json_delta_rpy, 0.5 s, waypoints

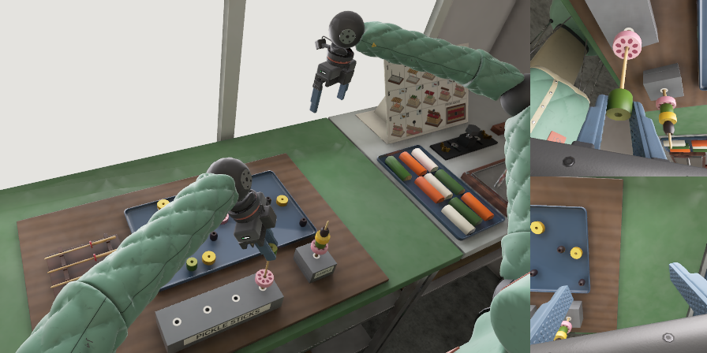R 762 -337 1197, 0 0 -100, 0 -100 0, 110. L 542 81 1088, -39 -32 -86, 63 -78 0, 26. Base. Camera 208 533 1809, 48 -56 -67, -68 -72 12

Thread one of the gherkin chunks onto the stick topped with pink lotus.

{"right": {"position": {"x": 0.2, "y": 0.0, "z": -0.1}}, "left": {"position": {"x": 0.3, "y": -0.4, "z": -14.2}, "grip": 0.22}}
